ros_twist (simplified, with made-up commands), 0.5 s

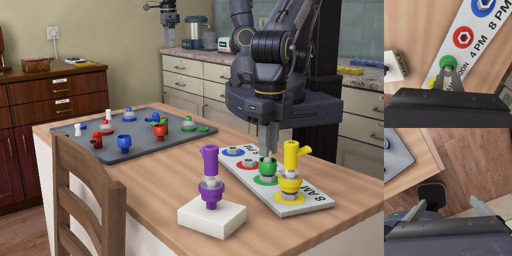R 351 -294 236, 0 0 -100, 0 -100 0, 110. L 330 628 90, 0 0 -100, -89 -45 0, 18. Base. Camera 707 1430 421, -24 -92 -30, -97 26 -3

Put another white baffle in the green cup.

right_twist: {linear: {x: 0.000, y: 0.000, z: 0.000}, angular: {x: 0.00, y: 0.00, z: 0.00}}
right_gripper: {position: 0.110}
left_twist: {linear: {x: -0.001, y: -0.001, z: -0.019}, angular: {x: 0.00, y: 0.00, z: 0.00}}
left_gripper: {position: 0.015}
cmd_vel: {linear: {x: 0.000, y: 0.000}, angular: {z: 0.000}}
